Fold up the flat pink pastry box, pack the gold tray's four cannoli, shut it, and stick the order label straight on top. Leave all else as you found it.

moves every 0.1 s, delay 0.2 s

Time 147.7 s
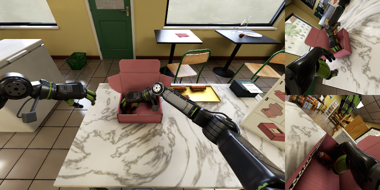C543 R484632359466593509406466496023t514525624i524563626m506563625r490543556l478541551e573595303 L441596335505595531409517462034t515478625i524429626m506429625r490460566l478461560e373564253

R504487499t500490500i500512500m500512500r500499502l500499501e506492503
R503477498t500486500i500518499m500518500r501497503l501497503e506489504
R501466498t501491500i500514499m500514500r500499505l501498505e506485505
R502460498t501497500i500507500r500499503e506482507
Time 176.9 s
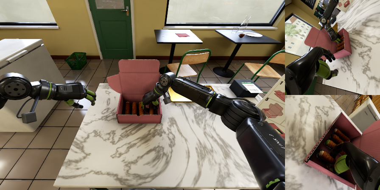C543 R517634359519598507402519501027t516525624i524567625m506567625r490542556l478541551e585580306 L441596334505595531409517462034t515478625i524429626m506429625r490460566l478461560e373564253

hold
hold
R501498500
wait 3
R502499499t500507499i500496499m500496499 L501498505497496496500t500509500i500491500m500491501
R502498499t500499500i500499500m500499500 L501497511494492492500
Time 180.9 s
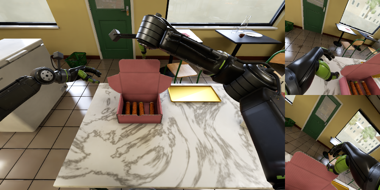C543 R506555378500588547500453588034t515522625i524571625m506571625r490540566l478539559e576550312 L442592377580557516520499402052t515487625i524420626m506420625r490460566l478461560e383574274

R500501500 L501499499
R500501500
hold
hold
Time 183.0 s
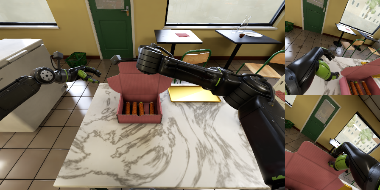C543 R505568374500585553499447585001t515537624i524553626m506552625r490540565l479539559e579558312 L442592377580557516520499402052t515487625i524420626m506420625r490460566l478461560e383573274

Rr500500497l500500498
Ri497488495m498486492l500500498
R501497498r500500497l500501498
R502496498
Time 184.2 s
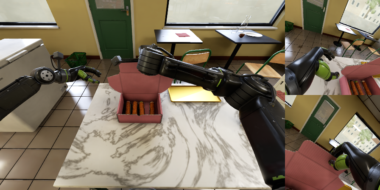C543 R506568373500582557499443582000t515539624i524553625m504552625r490541557l478542552e581559311 L442592377580557516520499402052t515487625i524420626m506420625r490460566l478461560e383573274

R502505481520500501500t503527487r500502499
R501506480520500501500
R501507478519500500500
R501508477519500500500e499513498
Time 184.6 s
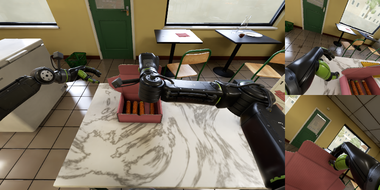C543 R506570365499562579500421562000t514539624i524553625m504552625r490543556l478542551e583566310 L442592377580557516520499402052t515487625i524420626m506420625r490460566l478461560e383573274

R501509478519500500500e497511499
R501511480520500500500
R502514483520500500500e497526495
R502517487518500501500e497532492
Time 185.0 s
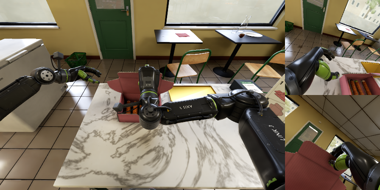C543 R506573357499537593500407537000t514539624i524553625m504552625r490543556l478542551e583572309 L442592377580557516520499402052t515487625i524420626m506420625r490460566l478461560e383573274

R502519490517500501500e497532491
R502521495515500500500m501485491e496530490
R502522503513501500500e498528489
R502518515510500500500t503524489i496486494e498521491
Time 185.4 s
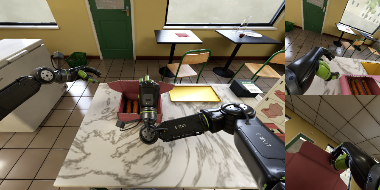C543 R506579352499515599500401515000t514541623i524553625m504553625r490543556l478542551e582582307 L442592377580557516520499402052t515487625i524420626m506420625r490460566l478461560e383573275

R501512524507500499500
R501510527
R501507523t503526488i498488495
R501498511495500500500
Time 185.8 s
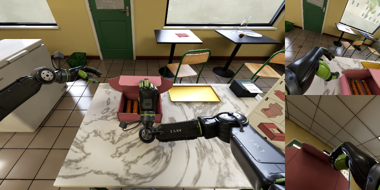C543 R506584359499500600500400500000t514540624i523552625m505552624r490543556l478542551e581591304 L442592377580557516520499402052t515487625i524420626m506420625r490460566l478461560e383574275

R500490500490500500500
R500485496487500500500
R500485496488500500500
R500490497t504528487i496490495m500487493
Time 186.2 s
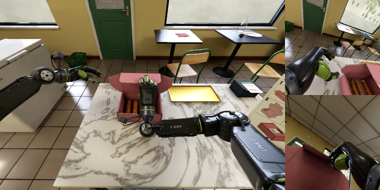C543 R506582362499511599500401511000t514539624i524551625m505551623r490543556l478542551e582589304 L442592377580557516520499402052t515487625i524420626m506420625r490460566l478461560e383573274

R500496498498500500500
hold
hold
R501497500498500500500t502520492i499492497m501490495 Lt500494500i500505500m500507500
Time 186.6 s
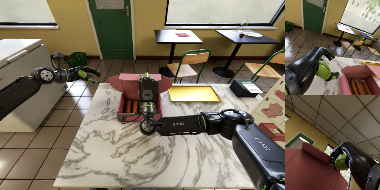C543 R505580361500517598500402517000t514539624i523552625m504552624r490543556l478542551e582588305 L442592377580557516520499402052t515487625i524420626m506420625r490460566l478461560e383573274

R501495500497500500500t501506498i500498499m500497498e501493503 L502498499m500510500
R501494500496499500500t500499500i500501500m499501500 L502498498i500505500m500505500
R500494500496499500500t500497500i500503500m499503500 L503499498t500495500i500506500m500504500
R501493500496500500500t500495500i500506500m499505500 Lt500496500m500502500
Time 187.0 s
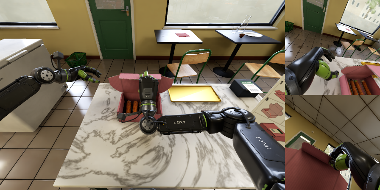C543 R506578361499522598499402522000t514538624i523553625m505553624r490543556l478542551e583585305 L442591377580557516520499402040t515481625i524425626m506428625r490460566l478461560e383573274

R501491497496500500500t501484500i501518501m500513500r500499502l500500503 L502499498t500496500
R501487490495500500500t501487500i500516500m501516500r500498506l501498505 L502499498t500495499i500504499m500503499l501500499
R503483483494500501500i500510500m502511501r500498504l501497506 L503499498t500498500i500501500m500501500l501500500
R508482481492498502500t500498500r500498506l500498503 L503498498501500500500
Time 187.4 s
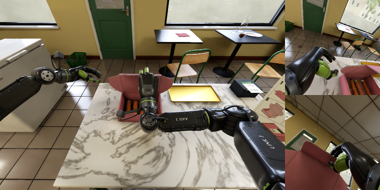C543 R505575360499529596499404529026t515526624i524568626m504565624r490542558l478542553e584584306 L443592377580557516520499402032t515477624i524430626m506430625r490460566l478461560e383573274

R516484483490496504500r500499505l500500502 Lt500501500i500499500
R527490490486492507500l500500502e536488488 L502499499
R536497497482488509500e554485477 L503499499
R540501501481487510500r500500501e561485467
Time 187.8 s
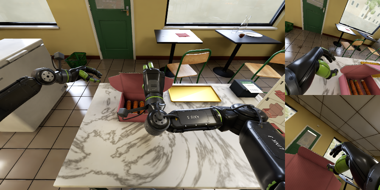C543 R512570353490544589502410544031t515524624i523570625m506570625r490540565l478540558e593580303 L443592376580557516520500402031t515476624i524430625m506430625r490460566l479461560e383573274

R541502502480486511500l500500501e559481459 L503498498
R540503503479486512500e555477454
R538504505479487512500e545477454 L501499498
R536508510479490513500l501499501e533482460 L501499498
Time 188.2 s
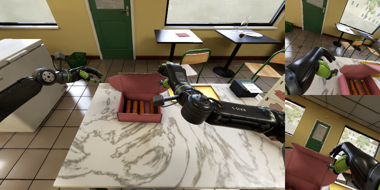C543 R526572354468562571504426567031t515524624i523570625m506570625r490540566l478540559e612574291 L444592376580557516520500402031t515476624i524430625m506430625r490460566l479461560e383573274

R533511514480492515500e522485469
R529514520480495516500 L502500499
R526517524480497516500 L502499499501500500500
R522521528480500517500 L502499498
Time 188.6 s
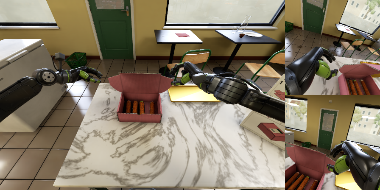C543 R542577360442571540507455589031t515524624i523570625m506570625r490540566l479539560e629565273 L444592376580557516520500402031t515476624i524430625m506430625r490460566l479461560e383573274

R519524531480502518500 L501499498
R518525532479503518500
R517523530481503517500 L501498499
R510513517489502510500
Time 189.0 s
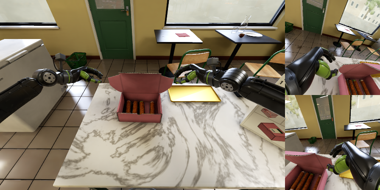C543 R549586371427564522515483597031t515524624i523570625m506570625r490540566l479539560e628564275 L445592376580557517520501402031t515476624i524430625m506430625r490460566l479461560e382573274

R503504504496501503500 L501499498
hold
hold
hold
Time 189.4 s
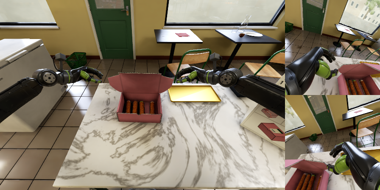C543 R552591377419557515518499598031t515524624i523570625m506570625r490540566l479539560e625566279 L445592375580557517520501402031t515476624i524430625m506430625r490460566l479461560e382573273

hold
R499500500
R499500499 L501499500
hold
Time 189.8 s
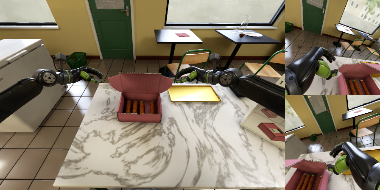C543 R552591377420557516518499598031t515524624i523570625m506570625r490540566l479539560e625566279 L445592376580557516520501402031t515476624i524430625m506430625r490460566l479461560e382573274

hold
R500499499
hold
R494499498501501500500t500505500i500496500m500495500 L507499499501500500500t500495500i500505500m500505500
R483500495502502500500 L521499499502501500500
R477500492502502500500i500496500m500495500 L529499498503502500500i500505500m500505500
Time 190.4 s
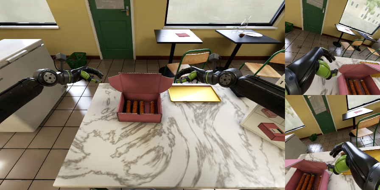C543 R552591377420557516519499598031t515524624i523570625m506570625r490540566l479539560e625566279 L445592376580557517520501402031t515476624i524430625m506431625r490460566l479461560e383574274

R479499492502503500500t500504500i500496500m500495500 L528499498503502500500t500496500i500505500m500505500
R483499494502503500500t500504500i500496500m500495500 L522499498502500500500t500496500i500505500m500505500
R489499496502503500500i500496500m500495500e497504503 L514499498501498500500i500505500m500505500
R494499496501504500500t500504500i500495500m500495500e499502501 L507499498501497500500t500496500i500505500m500505500
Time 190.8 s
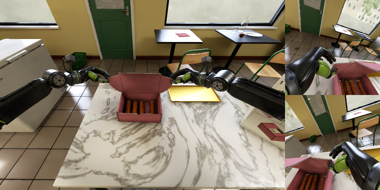C543 R543591375420557521522496597019t515530624i523565625m506563625r490540566l479539560e623568281 L457592376581557517517504402018t515470624i524437625m506437625r490460566l479461560e385575278

R498499497500504501500t500504500i500495500m500495500 L502499498501497500500t500496500i500505500m500505500
R500499498500504501500t500504500i500495500m500495500 L500499498500496500500t500496500i500505500m500505500
R500499498500504500500t500504500i500495500m500494500 L500498498500496499500t500496500i500506500m500505500e499498499
R500499497500504500500t500504500i500495500m500494500 L500499498500496500500t500496500i500506500m500506500
